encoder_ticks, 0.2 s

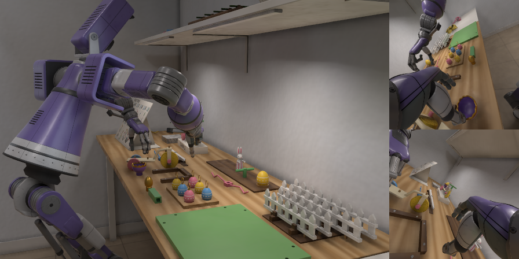R joints 95 99 -104 129 9 0 60, 399 -273 137, 35 24 -91, 74 53 42, 65, tips 15 7 124, 24 87 125, 6 87 125, -10 40 66. L joints 113 32 -112 135 55 -41 29, 288 -45 117, 0 0 -100, -7 100 0, 70, tips 15 -8 125, 23 -94 126, 6 -93 126, -10 -40 65. Torso joints 432. Base. Camera -693 -1308 476, 72 68 -17, 69 -73 0
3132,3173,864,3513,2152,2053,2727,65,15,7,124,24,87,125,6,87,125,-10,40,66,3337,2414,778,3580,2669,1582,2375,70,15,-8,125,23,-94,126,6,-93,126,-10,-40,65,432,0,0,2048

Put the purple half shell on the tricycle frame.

3132,3173,865,3513,2152,2053,2727,65,15,7,124,24,87,125,6,87,126,-10,40,65,3287,2407,762,3554,2612,1583,2374,82,15,1,124,24,-96,126,6,-95,126,-10,-40,66,432,0,0,2048
